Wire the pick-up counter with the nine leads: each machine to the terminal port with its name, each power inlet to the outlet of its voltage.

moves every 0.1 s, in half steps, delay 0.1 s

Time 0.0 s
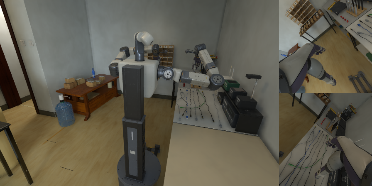C523 R629584580500600500528500596096t515488623i521606624m504606625r487607622l472604602e639588495 L551589634500600500472500404096t515512623i521394624m504394625r487393622l472396602e463550628

hold
B503500502
B511500507
B522500513
B533499519
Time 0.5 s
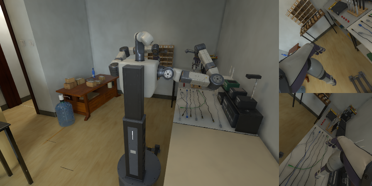C523 R629583583500600501526499596096t515488623i521606624m504606625r487607622l472604602e639588498 L550589637500600501474501404096t515512623i521394624m504394625r487393622l472396602e462550629

B543498525
B552498531
B559497535
B564494538
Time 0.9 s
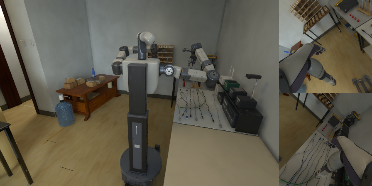C523 R629584617500600500517500598096t515488623i521606624m504606625r487607622l472604602e647588534 L546589663500600500483500402096t515512623i521394624m504394625r487393622l472396602e458550648

B566492540
B568490541
B566488540
B563487538
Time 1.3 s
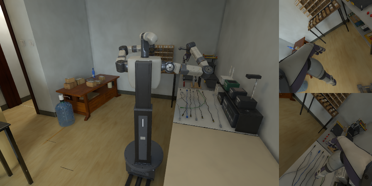C523 R628584654500600500507500600096t515488623i521606624m504606625r487607622l472604602e653588568 L540589692500600500493500400096t515512623i521394624m504394625r487393622l472396602e455550664

B558487535
B551486531
B542487527
B533490521
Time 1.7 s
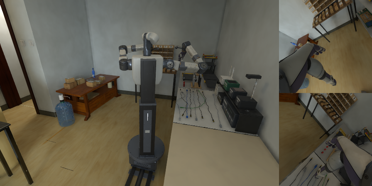C523 R625584693500600499496501600096t515488623i521606624m504606625r487607622l472604602e660588614 L533590720500600500504500400096t515512623i521394624m504394625r487393622l472396602e451550685

B524492515
B513495508
hold
hold
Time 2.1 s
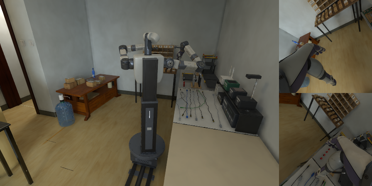C523 R624584703500600500493500600096t515488623i521606624m504606625r487607622l472604602e661588625 L531590727500600500507500400096t515512623i521394624m504394625r487393622l472396602e451550690

hold
hold
hold
hold
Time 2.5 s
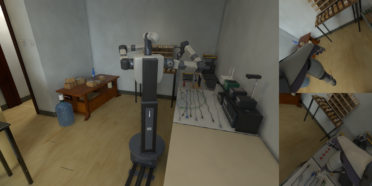C523 R624583701500600500493500600096t515488623i521606624m504606625r487607622l472604602e661588625 L531589726500600500507500400096t515512623i521394624m504394625r487393622l472396602e451550689

hold
hold
R500500498
R500508500e500508500 L500508500e500508500
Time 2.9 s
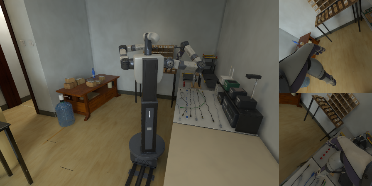C523 R624584701500600500493500600096t515488623i521606624m504606625r487607622l472604602e661588625 L531589726500600500507500400096t515512623i521394624m504394625r487393622l472396602e451550689

R500524502e500524500 L500526502e500524500
R500542502e500542500 L500542502e500540500
R500552500e500552498 L500552500e500550500
R500556500e500556498 L500556500e498552502
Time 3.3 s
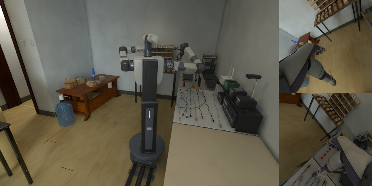C523 R624591702500600500493500600096t515488623i521606624m504606625r487607622l472604602e661596625 L531597726500600500507500400096t515512623i521394624m504394625r487393622l472396602e451557690

R500550500e500550498 L500550500e500548502
R500542500e500542500 L500540500e500542500
R500532500e502532502 L500530500e502536498
R500516500 L500516500e502522498
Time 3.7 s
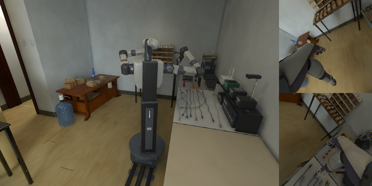C523 R624600702500600500493500600096t515488623i521606624m504606625r487607622l472604602e661603625 L531605726500600500507500400096t515512623i521394624m504394625r487393622l472396602e450564690

L500504500
hold
hold
hold
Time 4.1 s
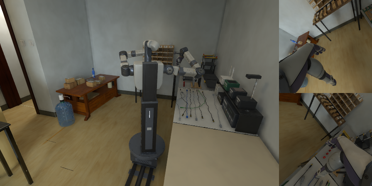C523 R624600702500600500493500600096t515488623i521606624m504606625r487607622l472604602e661605625 L531606726500600500507500400096t515512623i521394624m504394625r487393622l472396602e451567689

R500502500
Rm500499500
Ri498500500m500488501r500494501l500499500
Ri496500500m500457488r500467498l502482507
Ri495500500m502442464r502439474l505451500
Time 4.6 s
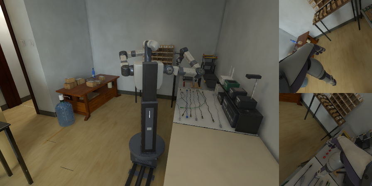C523 R624601702500600500493500600096t515488623i520606624m504598626r487602622l472603603e661605625 L531606726500600500507500400096t515512623i521394624m504394625r487393622l472396602e451567689

Rm502457455r502445453l507438474
Ri498500500m502481466r504470452l505457455
Rr502493474l503486462
Rm500498493r500499492l501500480
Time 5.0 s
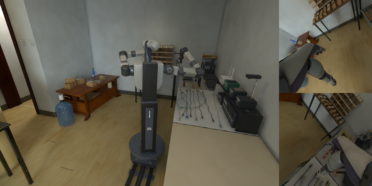C523 R624601702500600500493500600071t515488623i516605624m506544580r490540574l478538572e661605625 L531606726500600500507500400096t515512623i521394624m504394625r487393622l472396602e451567689

Rm500500495r500500495
R504504499500504500500t500505501i500496501r500501495l501500496
R511514496500510502500
R523526491501518504500t500507501i500495501
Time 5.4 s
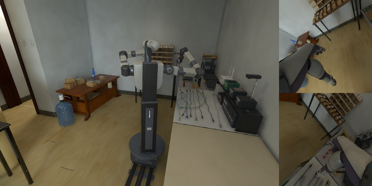C523 R625602701499600500496500600066t515492624i516602625m506544574r490540567l479539560e661607625 L531606726500600500507500400096t515512623i521394624m504394625r487393622l472396602e451567689

R534540487501530504500t500507501i500493501
R541548483499538504500t500506500i500493500
R543552483499538506500t500505500
R543550483501538506500t500504500i500496500e482558473
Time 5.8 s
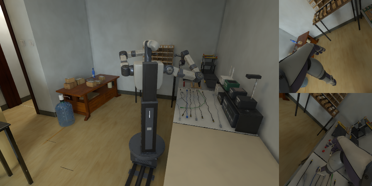C523 R631609699496600501516500599055t515499625i516594625m506544574r490540566l479539559e659616623 L531606726500600500507500400096t515512623i521394624m504394625r487393622l472396602e451567689

R543552481501540506500t500505500i500494500e485542458
R543552481501540504500t500505500e486534452
R543552481503540504500t500504500i500495500e486528450
R543550483503540504500t499504500i499494500e484530454
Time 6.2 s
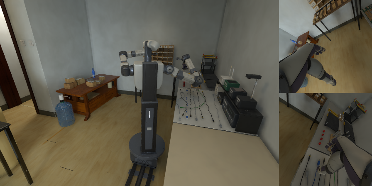C523 R640620695493600503543500590047t515504624i516588625m506544574r490540566l479539559e656627615 L531606726500600500507500400096t515512623i521394624m504394625r487393622l472396602e451567689

R543552481503540504500t499504500i499494500e480534461
R543550483503538504500t500504500i500495500
R541548481503538504500t500504500i500495500
R543542481505540505500t500504500i500495500
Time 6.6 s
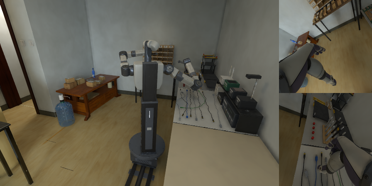C523 R649630692491599508566500575039t515509624i515582625m506544574r490540566l479539559e652634607 L531606726500600500507500400096t515512623i521394624m504394625r487393622l472396602e451567689

R541536481505540503500t500504500i500495500
R543532483505540503500t500504500i500495500
R543528483505538503500t500504500i500495500
R543530481505540503500t500504500i500495500
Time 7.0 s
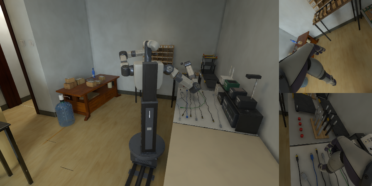C523 R659638688491598515586500550030t515514624i515575625m506544574r490540566l479539559e647641601 L531606726500600500507500400096t515512623i521394624m504394625r487393622l472396602e451567689

R541528481504540501500t501504500i500495500
R541528481504540501500t501504500i500495500e489510486
R541528481504538501500t500505500i500495500e489508488
R541528481504538501500t500505500i500495500e490510490
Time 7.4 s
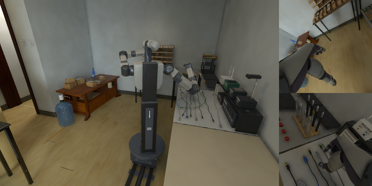C523 R666643684494598520596500528023t515518624i515570625m506544574r490540566l479539559e644643600 L531606726500600500507500400096t515512623i521394624m504394625r487393622l472396602e451567689

R541528481506540501500t500505500i500495500
R541528481506540499500t500505500i500495500
R541528483506540499500t500505500i500495500
R541528483506538499500t500505500i500495500
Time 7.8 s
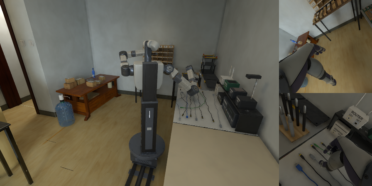C523 R675649681500597525600500500014t515524625i516564626m506544574r490540566l479539559e642646598 L531606726500600500507500400096t515512623i521394624m504394625r487393622l472396602e451567689

R541528481506540499500t500505500i500494500
R541528481504540499500t500505500i501494500e495508505
R540528484504540499500t500505500i501494500e498506509
R541528483506540499500t500505500i501494500e498508509
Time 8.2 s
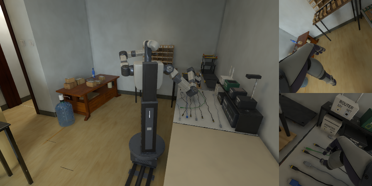C523 R684655677508596527596500472005t515530625i516557626m506544574r490540566l479539559e640649599 L531606726500600500507500400096t515512623i521394624m504394625r487393622l472396602e451567689

R541528483505538497500t499505500i500494500
R541530481505538497500t499505500
R539528482504540497500t500506500
R540528484504540497500t500506500
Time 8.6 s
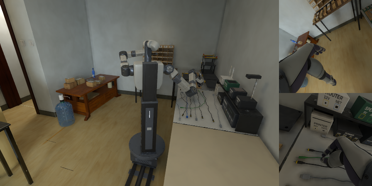C523 R693661674517595528585500447000t515536625i517550625m506544574r490540566l479539559e639650602 L531606726500600500507500400096t515512623i521394624m504394625r487393622l472396602e451567689

R540528486503540495500t500506499
R541528483505540495500t500504499i500498500
R540528484503540495500t501504498i501497499m500500499r500500499l500500499
R540524484503538495500t501505498i501495498m500500497r500500497l500500498
